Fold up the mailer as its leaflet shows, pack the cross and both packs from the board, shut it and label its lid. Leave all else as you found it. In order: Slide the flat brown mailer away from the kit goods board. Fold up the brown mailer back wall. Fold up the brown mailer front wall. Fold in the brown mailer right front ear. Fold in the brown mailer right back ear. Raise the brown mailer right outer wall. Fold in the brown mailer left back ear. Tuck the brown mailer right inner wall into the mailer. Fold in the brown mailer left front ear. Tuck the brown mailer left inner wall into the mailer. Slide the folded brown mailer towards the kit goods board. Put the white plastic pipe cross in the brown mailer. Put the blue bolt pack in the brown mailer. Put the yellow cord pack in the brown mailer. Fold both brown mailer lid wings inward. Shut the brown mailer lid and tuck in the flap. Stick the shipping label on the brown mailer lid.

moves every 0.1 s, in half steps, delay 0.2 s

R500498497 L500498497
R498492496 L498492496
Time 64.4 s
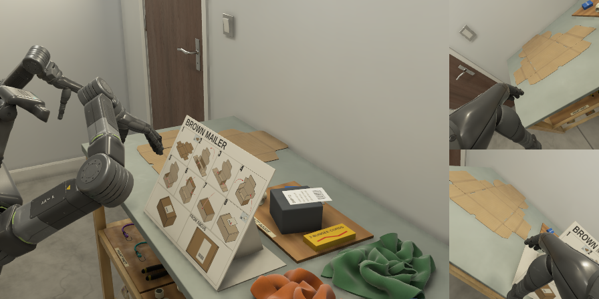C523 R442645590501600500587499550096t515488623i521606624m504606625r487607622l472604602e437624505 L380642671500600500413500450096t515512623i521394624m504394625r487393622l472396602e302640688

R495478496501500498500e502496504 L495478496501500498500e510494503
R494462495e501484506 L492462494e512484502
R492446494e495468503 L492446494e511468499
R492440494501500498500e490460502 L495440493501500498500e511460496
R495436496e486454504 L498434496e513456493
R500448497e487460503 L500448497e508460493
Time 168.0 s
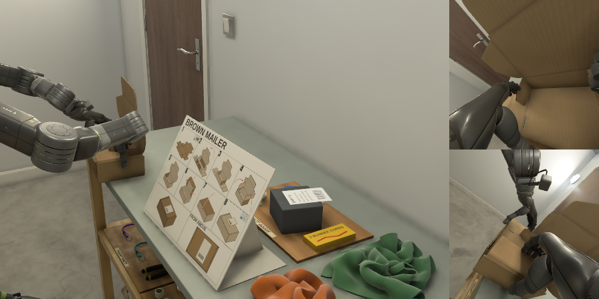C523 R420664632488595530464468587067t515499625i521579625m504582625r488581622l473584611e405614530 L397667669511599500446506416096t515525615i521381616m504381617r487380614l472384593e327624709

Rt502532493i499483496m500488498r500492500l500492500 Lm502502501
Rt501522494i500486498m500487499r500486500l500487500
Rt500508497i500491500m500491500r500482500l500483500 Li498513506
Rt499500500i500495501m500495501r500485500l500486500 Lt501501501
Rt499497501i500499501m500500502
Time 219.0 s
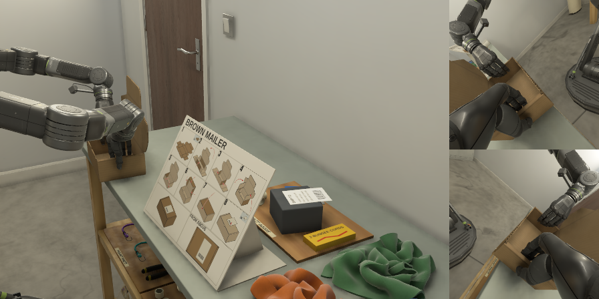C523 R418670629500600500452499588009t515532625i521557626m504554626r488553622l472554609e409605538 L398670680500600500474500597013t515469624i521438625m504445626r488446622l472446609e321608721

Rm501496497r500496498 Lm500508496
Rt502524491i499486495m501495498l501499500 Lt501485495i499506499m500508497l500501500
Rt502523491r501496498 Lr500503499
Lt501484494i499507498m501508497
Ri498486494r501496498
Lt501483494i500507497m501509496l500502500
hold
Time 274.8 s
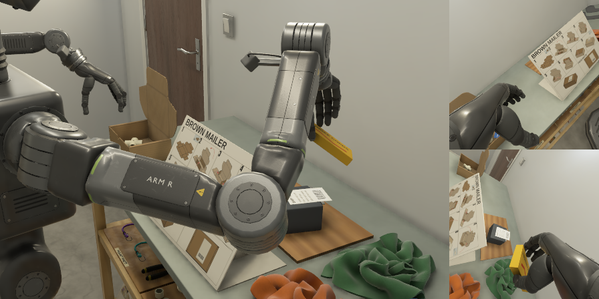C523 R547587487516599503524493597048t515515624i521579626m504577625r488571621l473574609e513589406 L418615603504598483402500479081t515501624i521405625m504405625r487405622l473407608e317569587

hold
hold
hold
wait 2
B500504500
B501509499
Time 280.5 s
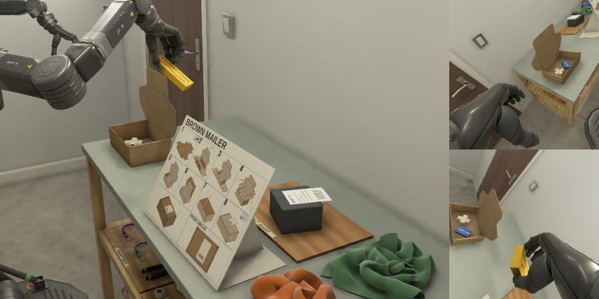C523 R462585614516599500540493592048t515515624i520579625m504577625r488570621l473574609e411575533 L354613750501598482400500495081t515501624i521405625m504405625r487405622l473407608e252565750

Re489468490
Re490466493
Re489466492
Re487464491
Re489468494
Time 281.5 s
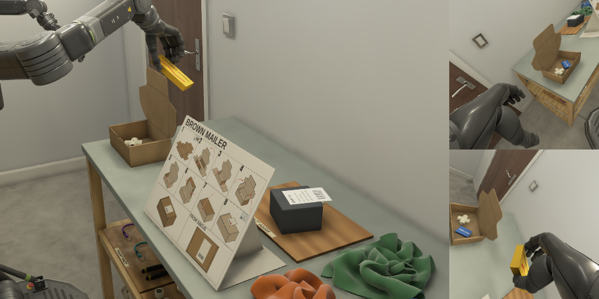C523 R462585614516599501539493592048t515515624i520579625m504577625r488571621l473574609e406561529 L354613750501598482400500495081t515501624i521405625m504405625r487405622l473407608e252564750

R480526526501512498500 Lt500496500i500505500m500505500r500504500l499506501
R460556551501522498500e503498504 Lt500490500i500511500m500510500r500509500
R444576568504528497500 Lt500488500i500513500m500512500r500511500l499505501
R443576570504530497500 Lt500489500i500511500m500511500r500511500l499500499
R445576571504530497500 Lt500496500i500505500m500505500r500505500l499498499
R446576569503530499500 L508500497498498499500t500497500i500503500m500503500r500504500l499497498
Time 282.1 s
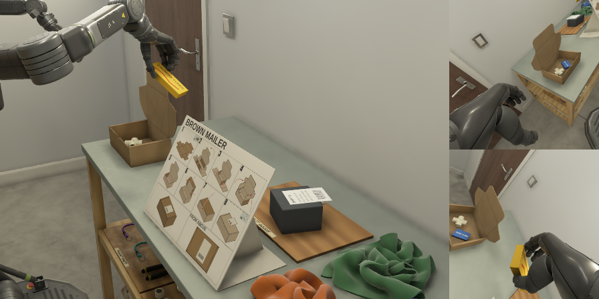C523 R456594621517599500550492586048t515515624i520579625m504577625r488571621l473574609e407561530 L354613750501598482400500495064t515493624i521415625m504414625r487412622l473416611e252565750

R446578569503530499500 L546506490492492498500l499500498
R448576570504528497500 L586514482486486497500t500490499i500506500m500503500l499501498
R451574576504528497500e549506591 L614520476480480494500t500499500i500501500m500500501l500497498
R458570582503528499500e550510612 L623522476480478494500t500492499i500504500m500503500l500500499
R461564583503526499500e545512622 L621520475480478494500t500503500i500497500m500499500
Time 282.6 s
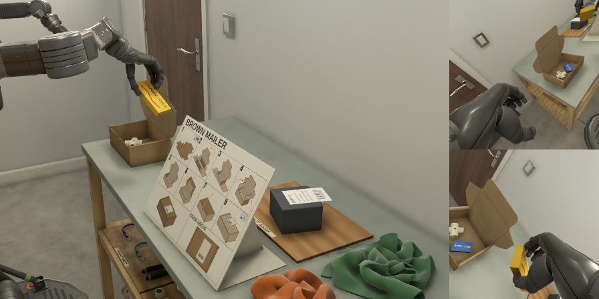C523 R444610636518598498567489573048t515515624i520579625m504577625r488571621l473574609e415562542 L358614749502598480400500492052t515488624i521421625m504420625r487419622l473418611e258575754

R460562585503526499500e537522632 L620520472480480494500e616580502
R462558586503526499500t501521496r500499500e527528638 L616520472480480494500
R463554589503524499500e516536642 L616518472481478493500
R469550594501522498500e505536638 L616518472481478493500e601548480
R472548598500522500500e492536636 L616518472481478493500e561532487
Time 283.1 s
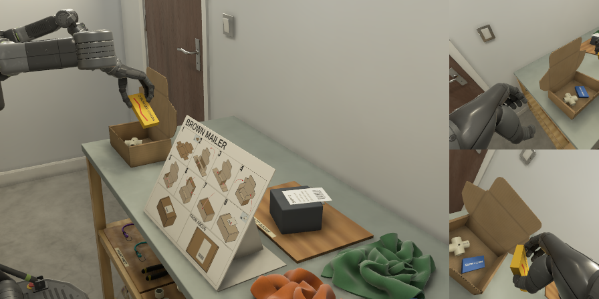C523 R435627656519598496581487557048t515515624i520579625m504577625r488571621l473574609e425566571 L387619743510593464403501475049t515485624i521421625m504421625r487419622l473418609e287601757

R475548600500522500500e483540633 L616522472480478494500e599544470
R476538594500520500500e475538618 L608516475483478493500
R484524561501512498500e478522581 L574512480488486496500
R493510526e490512533
Re498504504 L502498496
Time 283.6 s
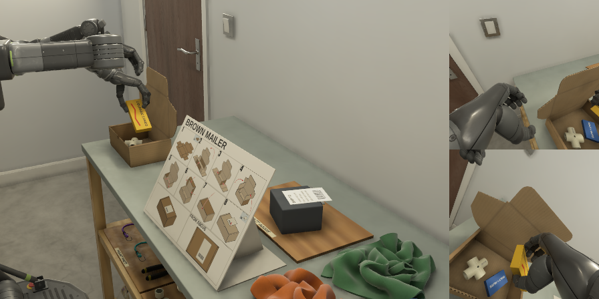C523 R427640681518598493591486539048t515515624i520579625m504577625r488570621l473574609e423575603 L418624736523584451410500457050t515486624i521421625m504420625r487420622l473418609e311611751

R497496494502500501500
hold
hold
R500498500 L500500500
R501502498
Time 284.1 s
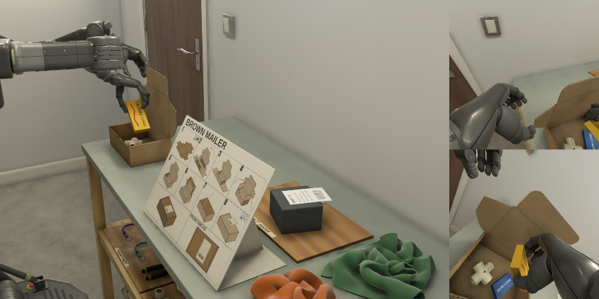C523 R426641685518598493592486537048t515515624i520579625m504577625r488570621l473574609e422577607 L422625735526583450411500454050t515486624i521421625m504420625r487420622l473418609e313611749

R504530497501498498500
R508562497499496497500
R509580500
R507572504496496498500e490540515
R500558504493498496500e486528527
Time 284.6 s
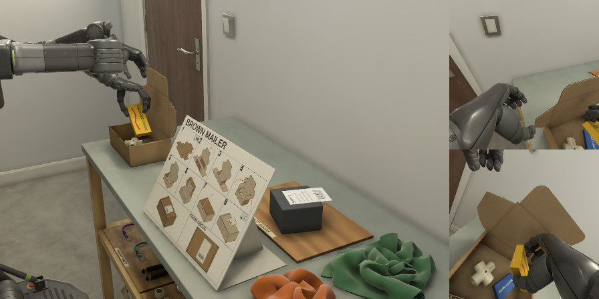C523 R427647685519598493591486538048t515515624i520579625m504577625r488570621l473574609e421580607 L422625735526583450411500454050t515486624i521421625m504420625r487420622l473418609e313611749

R495546506489498492500e482520538
R490538511481500488500
R489530517473500486500
R487524520468500483500
R487524520466500482500t500521496i500485497r500501500e451530567
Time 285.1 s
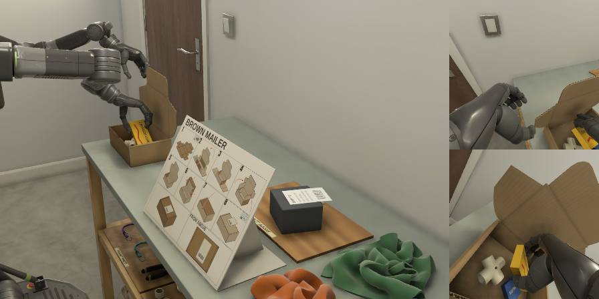C523 R428661686523596486590485541048t515515624i520579625m504577625r488570621l473574609e418588614 L422626735526583450411500454050t515486624i521421625m504420625r487420622l473418609e313611749

R490524515470500484500e453542556
R492524511473500486500e455548544
R493524510475500487500e454550537
R492522507477500488500e454548532
R494512503484500492500
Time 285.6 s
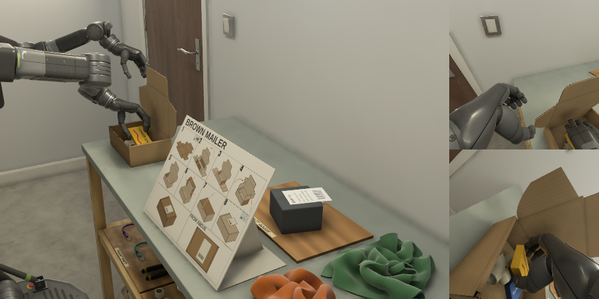C523 R426667690534586462588484544048t514515624i521579625m504577625r488571621l473574609e407595628 L422625735526583450411500454050t515486624i521421625m504420625r487420622l473418609e313611749

hold
R501498498499498497500
hold
Rt502521497i499485498r500499500
Rt501511499i499492500m500497500
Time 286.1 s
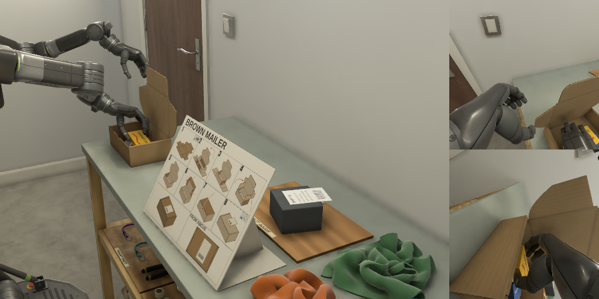C523 R425670691539579453587484546048t514515624i521579625m504577625r488571621l473574609e401601632 L422625735526583450411500454050t515486624i521421625m504420625r487420622l473418609e313611749

R498500499t500500499i500499500m500499500r500501500
R498502499t500499500i500501500m500501500l500501500e496512498
Rt500498500i500501500m500502500r500503500l500502500
Rt500499500i500502500m500503500r500503500l500503500
Rt500498500i500502500m500504500r500504500l500504500
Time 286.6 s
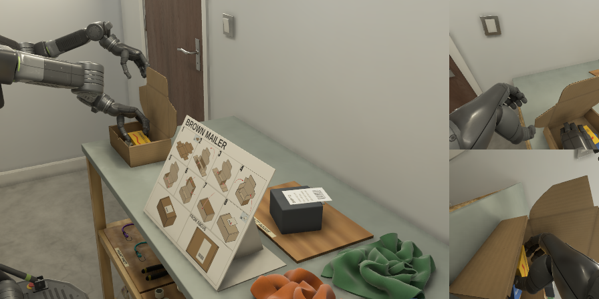C523 R425671692540579453587484547050t513513624i521581626m504577625r488571621l473574609e401602632 L422625735526583450411500454050t515486624i521421625m504420625r487420622l473418609e313611749

R497486496t501494500i500507500m500507500r500511500l500511500
R494466499t501495500i500505500r500512500l500509500e506498492
R492450494505500507500i500502500e520502474
R493448483512500515500t501499500e536502453
R499452468519498524500l500501500e550500429
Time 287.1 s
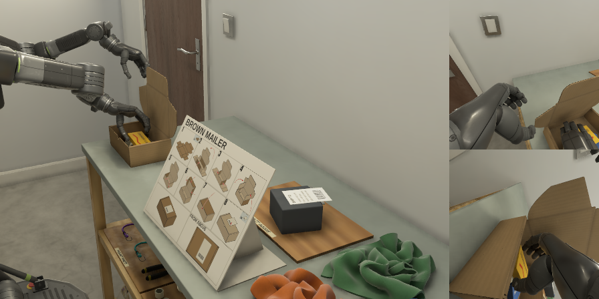C523 R425668692540579453587484547062t514509624i521587626m504584625r487582622l472585609e402602632 L422625735526583450411500454050t515486624i521421625m504420625r487420622l473418609e313611749

R506454458524498528500
R512456447527498530500l500501500
R517456441530498529500l500501500
R523458433534498526500l500502500
R532458426534498525500l500501500
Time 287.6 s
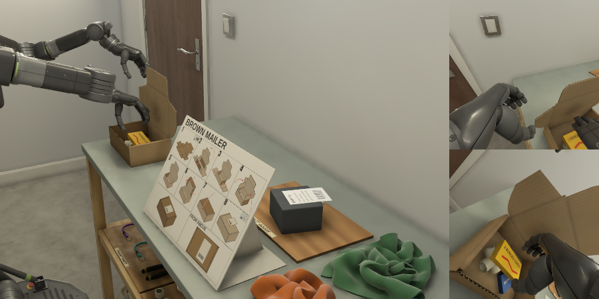C523 R425658685525591467588493546063t515507624i521586626m504585625r487586621l473587609e413602615 L422625735526583450411500454050t515486624i521421625m504420625r487420622l473418609e313611749

R537460420534500525500
R542460416535500523500
R546458411536502521500
R550456409536500521500
R554454409538500522500
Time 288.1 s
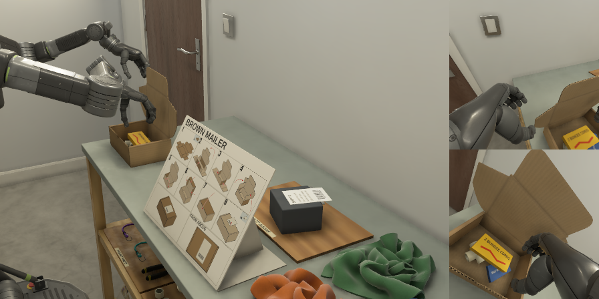C523 R431649669505600494589498546063t515507624i521586626m504585625r487586621l473588609e422601583 L422625735526583450411500454050t515486624i521421625m504420625r487420622l473418609e313611749

R559454409538500522500
R563450413539502520500
R568450425535500518500
R575450447534500518500
R577452473530500516500
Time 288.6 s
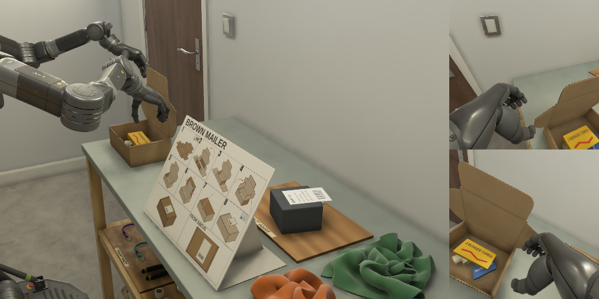C523 R444639650488596524589500546063t515507624i521586626m504585625r488586621l473588609e416596548 L422625735526583450411500454050t515486624i521421625m504420625r487420622l473418609e313611749

R580454501527502514500
R584458526524502510500e522496536
R567468535519500507500
R535480523
hold
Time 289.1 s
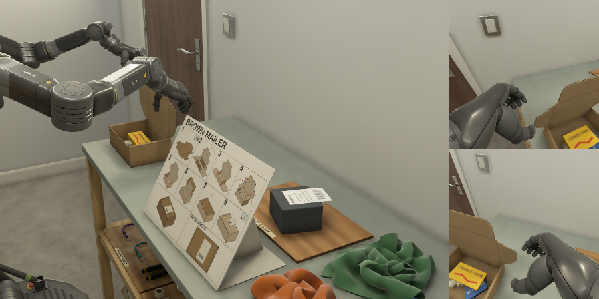C523 R460628644477587544589500546063t515507624i521586626m504585625r488586621l472588609e415593543 L423625735526583451411500454050t515486624i521421625m504420625r487420622l473418609e313611749

hold
hold
hold
hold
R495524518t500507500i500495500m500494500r500494500l500494500 L501522485496490498500t500494500i500506500m500506500r500506500l500506500
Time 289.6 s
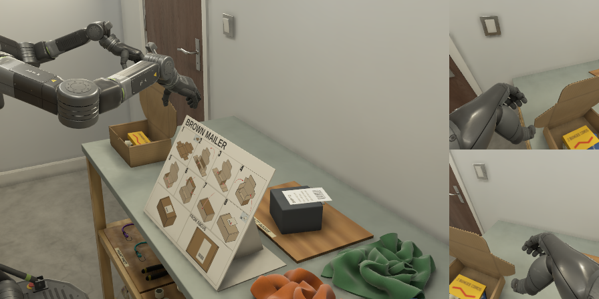C523 R467625649475583550589500546063t515507624i521586626m504585625r488586621l472588609e416593546 L422625735526583451411500454050t515486624i521421625m504420625r487420622l473418609e313611749

R491548534501500503500t500512500i500490500m500489500r500489500l500488500 L502546470495482497500t500489500i500511500m500511500r500512500l500511500
R485562542501500503500t500513500i500489500m500488500r500488500l500488500 L505560460496484498500t500495500i500505500m500505500r500506500l500505500
R484552535t500511500i500488500m500488500r500488500l500489500 L510552464498490499500t500491499i500504499r500505500l500504500
R481548528t500509500i500494500m500495500r500495500l500495500 L515546467t500501500i500502500m500502500r500503500l500502500
R483542525t500502500i500494500m500495500r500495500l500495500 L515542472t500498500i500504500m500505500r500504500l500504500
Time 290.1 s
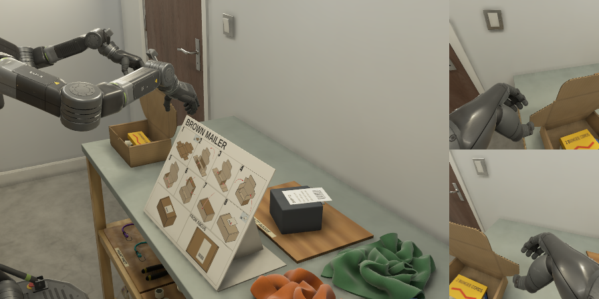C523 R466632654474583550589501546045t515517624i521578626m504576626r488576622l473577609e417596550 L423632731530582451415500447034t515478624i521429625m504429625r487429622l473427609e312616747

R487530516t500502500i500496500m500497500r500497500 L510528480t500498501
R494510508m500498500 L502512492t501492499i500503499m500502499
Rt501511498i500493498m500497499 Lt502479494i499510497m500505498
Rt500501500i500499500m500499500 Lt500499500i499500500m500501500
Rt500507499i500496499m500497499 Lt500494499i500503500m500503500
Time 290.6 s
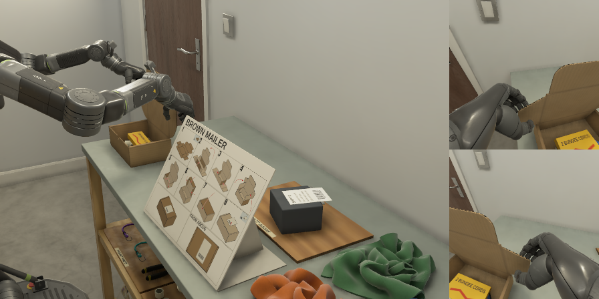C523 R463641659474583550589500546029t515524624i521568626m504568626r488568622l473570609e417601553 L427641725531581451416500446027t515474624i521432625m504432625r487432622l473430609e314620743

Rt499497501i500503501m500501500 Lt499511503i501495502m500498501
hold
L496496500i500497501
hold
hold
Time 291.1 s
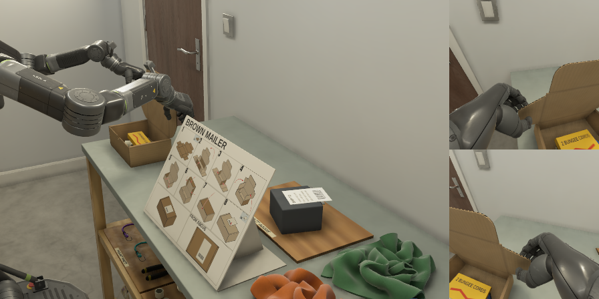C523 R463641659474583550589500546024t515528624i521566625m504567625r488568622l473570609e417601553 L426641725531582451416500446022t516470624i521434625m504433625r487432622l473430609e314620743

hold
Rt500503500i500496500m500498500r500497500l500497500 Lt500498500i500503500m500502500r500504500l500503500
Rt500505500i500494500m500496500r500495500l500495500 Lt500496500i500506500m500504500r500506500l500505500
Ri500494500m500496500r500495500l500495500 Lm500504500r500506500
Rt500504500i500494500m500495500r500495500l500495500 Lt500496500i500506500m500504500r500506500l500505500
Rt500504500i500494500m500495500r500495500l500495500 Lt500497500i500506499m500504500r500506500l500505500
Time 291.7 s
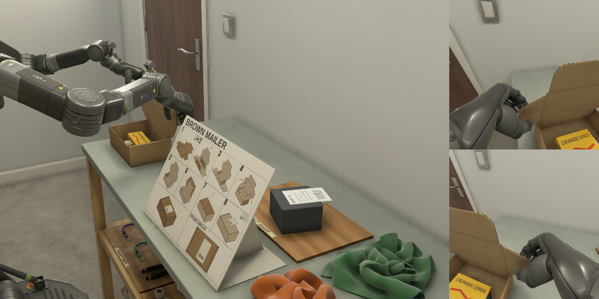C523 R463641659474583550589500546021t515529624i521564626m504566625r488565622l472568609e417601553 L426641726531582451416500446022t515472624i521435626m504434625r487435622l473432609e313620744

Rt500504500i500494500r500495500l500495500 Lt500497500i500506500m500504500r500506500l500505500
Rt500504500i500493499m500495500r500495500l500495500 Lt499497500i500505500m500504500r500506499l500505500
Rt500504500i500493499m500495500r500495500l500495500 Lt499496500i500504500m500504500r500506499l500505500
Rt500504500i500495500m500495500r500495500l500495500 Lt500496500i500506499m500504500r500505500l500505500
Rt500505500m500495500r500495500l500494500 Lt500496500i500505500m500505500l500505500
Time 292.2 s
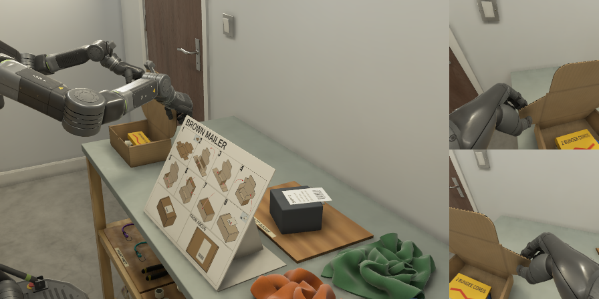C523 R463641659474583550589500546008t515535624i521556626m504560625r488559622l472561609e417601553 L426641725531582451416500446011t516467624i521443625m504440625r487443622l473439609e313620744

Rt500500499i500501500m500495500r500496500 Lt500496500i500502500m500505500l500504500
Rt500503499i500496499m500500499r500494500l500494500 Lt500501500i500499500m500505500
Rt501508497i499494498m500500499 Lt500498499i500504498m500499500r500503500l500504500
Rt501513496i499494498m500500499 L498498499t501493497i500505498m500499499r500504500l500504500
Lt501487496i500505498m500500499
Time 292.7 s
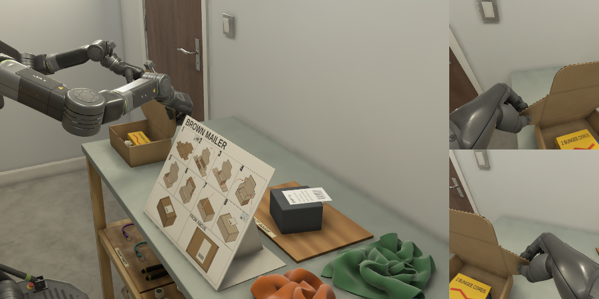C523 R463641659474583550589500546001t515536625i521551626m504552625r487551622l472552610e417601553 L426641725531582451416500446001t515464625i521448626m504447625r487449622l473447609e313620744

Rt501511497i500495498r501497499
Rt501509497i500496498
Lt501489497
Ri500497499
Ri500498499r500498499
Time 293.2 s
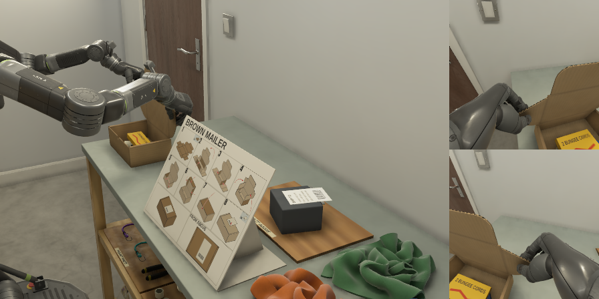C523 R463641659474583550589500546000t515537625i521550625m504553624r487549623l472549609e417601553 L426641726531582451416500446000t515464624i521450625m504448624r487453622l473450609e313620744

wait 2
R496498498500502500500 L497498496498498499500
R488498496504516502500 L490498493497486496500
R480500492505530503500 L484498487494470495500
R472500490510538503500 L478498482491460491500
R471500491510540503500t501511497r501497498 L479498480489458490500
R471500496514540503500t501513496i500497499e482528486 L481498476489460487500
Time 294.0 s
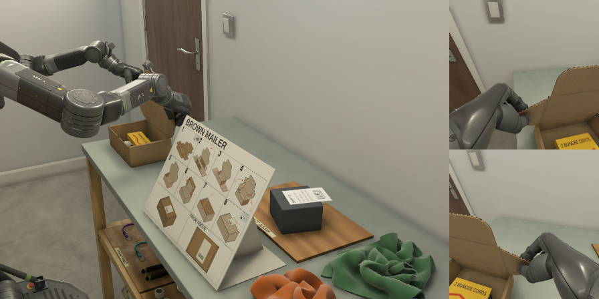C523 R462641658478582553593500538000t515536625i521549625m504553624r487549622l472549609e416601551 L425641725536580453421500439000t514463624i521450625m504448624r487452622l473450609e311622743

R470500500516540504500 L485498477489460487500
R470500502517538502500 L484500474488460485500t503489497r501503499
R469500504517538502500 L487500473490460486500
R469500508518538500500r501498499 L487502468490460484500
R469502508519540499500 L490500468493460483500r501500500e505548435
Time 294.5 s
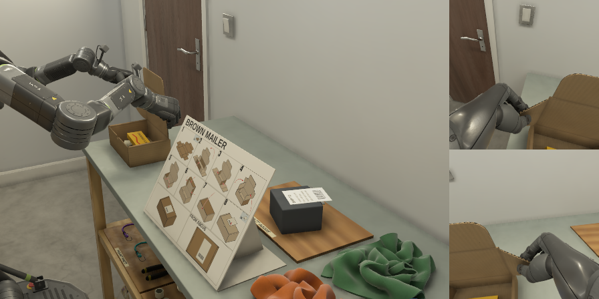C523 R457641656496576565600500506000t515537625i521550625m504553624r487549622l472549609e411608547 L421641721558573463445500416000t514463624i521450626m504448624r487452622l473450609e307633735

R468502510520540497500 L488502467495458484500e507546429
R468502510518538496500i499494498 L491502466496458487500e516540427
R466502514515538497500 L491504461497458492500
R466504514510540498500 L494504456497458496500
R464504517507542499500 L493510449498456499500e546524420
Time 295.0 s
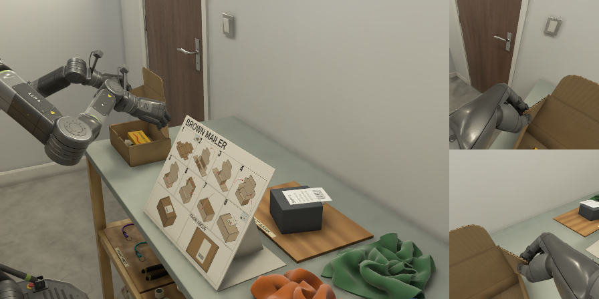C523 R451641657519566573597499475000t515538624i521551626m504553624r488549621l472549609e406620551 L419641716575563482476500403000t516463625i522448626m504448624r488453622l473450609e307644720

R464504522503542499500 L495514445500460500500t500489496e549510440
R456510529500542500500 L497510458500472500500e535502467
R454512532500538500500t500510497r499500500 L500506475e518498487
R463510528500526500500 Lt498491497i499509497
R477508518
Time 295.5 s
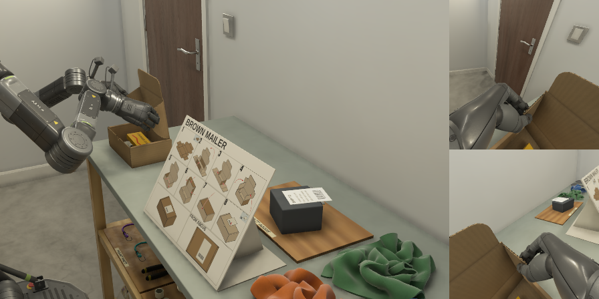C523 R445642660544562565583500444000t516539624i521555627m504553624r488548621l472549609e401632567 L418643707578562507509500400001t517462624i522446627m504448624r488454622l473450609e317648705

Rt498508497
L504500493500504500500
hold
L503500495
Rt497507497i499485495r501499500
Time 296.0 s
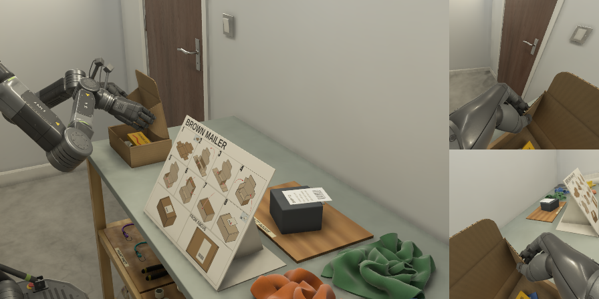C523 R441643662553561559574500433001t517540624i522559628m504553625r487548621l472549609e398635576 L418643706578562509511500401001t516463624i522446627m504448624r488454622l473450609e317648704

R487512504 L496508491
R474526498 L483522485
R463540492e486512479 L473536482
R463548490 L469544482
R468552488 L473548486
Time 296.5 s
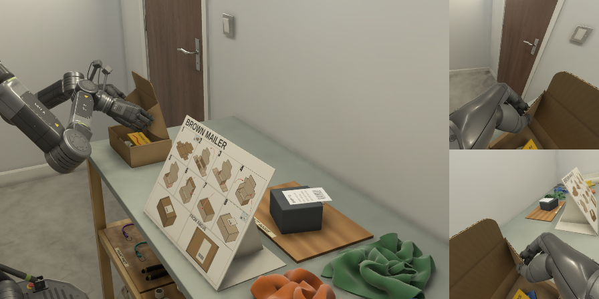C523 R440644661553561559574500433002t516538624i523557627m504553624r488547621l472549609e397636575 L416644706579561509511500401001t516463624i522446627m504448624r488454622l473450609e315648704

R474554489 L476550490
R481544493 L482544495
R489528499
R494512503
hold
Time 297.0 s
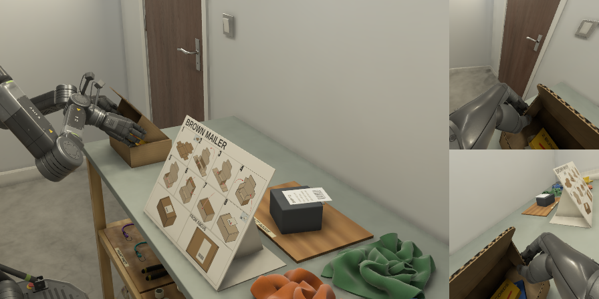C523 R434655657553561559575500433003t515536624i522555627m504553624r488547621l472549609e393639570 L409654703579561508510500401001t515463624i522447626m504448624r488454622l473450609e306651703

Rt500512497i498489496
Rt500509498i498492498
Rt500503499i500497499l499500500
Rt500499500i501501500m500501500r500501500l500501500
Rt500498500i501501501m500502500r500502500
Rt499498500i500503501m500503500r500503500l499502500
Rt499498499i500504501m500503500r500503500l499504501
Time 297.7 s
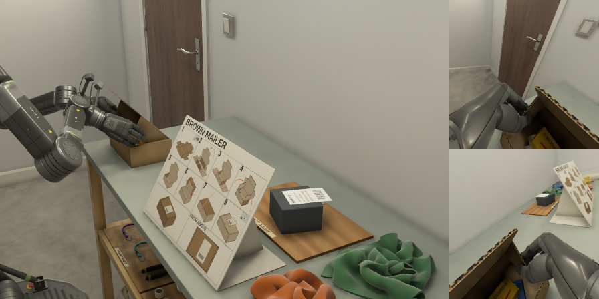C523 R434656657553561559575500434004t516535625i522555627m504553624r488547621l474549609e393639569 L409655703579561508510500400001t515463624i522447626m504448624r488454622l473450609e305651703

Rt499495499i499505499m500506500r500508500l498508500
Rt500495500i500509498m500507501r500513501l497517500
Rt500498500i499510497m500506501l498517500
Ri499506496m500504501r500508501l498514500 L502504496
Ri498501497l499505500 Lt501489496
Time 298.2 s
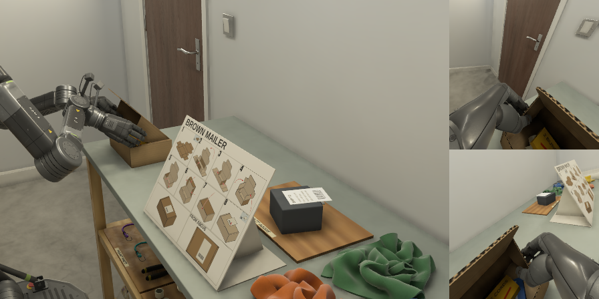C523 R433656657552562560576500434016t515530624i522563627m504559624r488556621l475556609e392640569 L409655703579561508510500400001t515463624i522447626m504448624r488454622l473450609e305651703

Ri499496500l499499500
Ri500495502r499501500l499497500
hold
Ri500496500
Ri500496500
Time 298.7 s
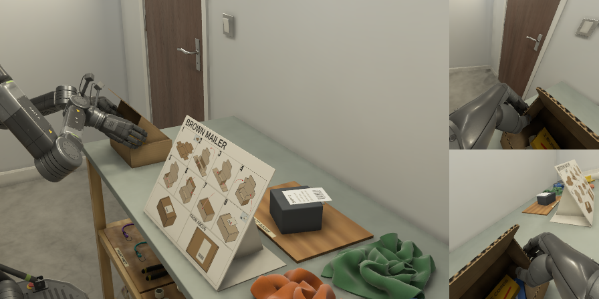C523 R433656657552562560576500435020t515530624i521567625m504564625r488564622l472567609e392639569 L409655703579561508510500400001t515463624i522447626m504448624r488454622l473450609e305651703

hold
hold
Ri500497499
Rt500499500i500498499m500501500r500501500l500501500
R486492488499494502500t500494500i500505499m500507500r501506499l500506500
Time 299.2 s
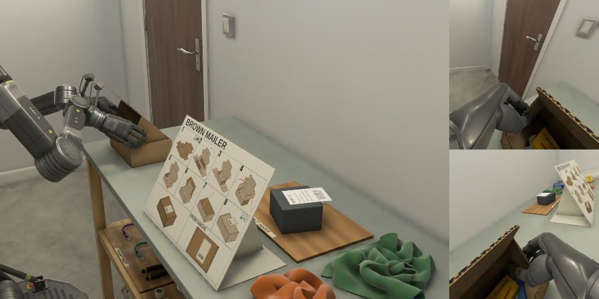C523 R433656657552562560576500434019t515530624i521564626m504563625r487564622l472566609e392639569 L409655703579561508510500400001t515463624i522447626m504448624r488454622l473450609e305651703

R467482472496486503500t500488500i500512499m500512500r501514499l500512500e504486457
R463474454495478504500t500484500i500518499m500514500r501517500l500515500e510474429
R473476448494472503500t500482500i500523498m500516500r500514501l500518500e514460413 L501502498
R493480444494464503500t500481500i500520500m500517500r499516501l501515499
R510482442494460503500t500481500i500514501m500520500r499517500l500513497
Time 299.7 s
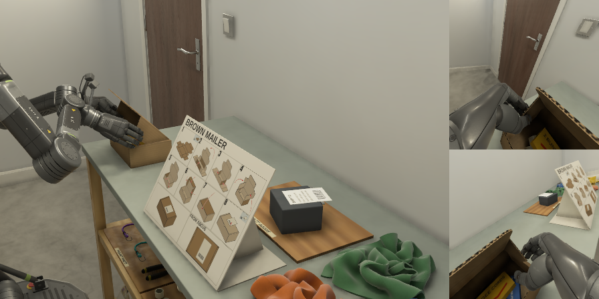C523 R428654653546563562580500440040t515520624i521574625m504574625r488576621l472577609e393637562 L409655703579561508510500400001t515463624i522447626m504448624r488454622l473450609e305651703

R522480444492458503500t500484500i500513501m500520500r500519499l500512495
R525478448490460502500t500487499i500507501r500512499l499511495
R525470457487462500500i500505500r500508500
R523464465483464498500i500502499r500504500
R525456473478468495500
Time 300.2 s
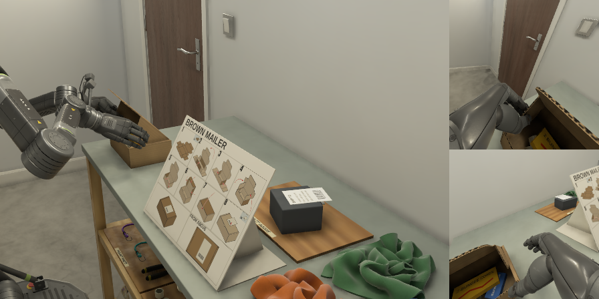C523 R429650640524569569595499468094t515493624i521602626m504602626r488601621l472600605e397620537 L409655703579561508510500400001t515463624i522447626m504448624r488454622l473450609e305651703

R525450482474470493500i500503499
R523442494469472491500e526444493
R520438506468474488500e532456512
R516436522466476487500
R513436536467476485500
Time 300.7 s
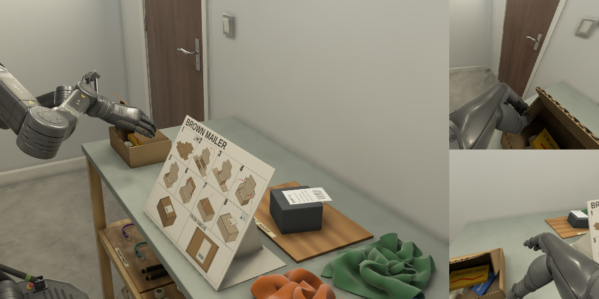C523 R434641634510579561599493492096t515490624i521601626m504604626r488605621l472603603e400603528 L409655703579561508510500400001t515463624i522447626m504448624r488454622l473450609e305651703

R509434552468474483500
R505434564469474482500
R502438578472476481500
R497448589474478480500
R492462597478478482500e547492613
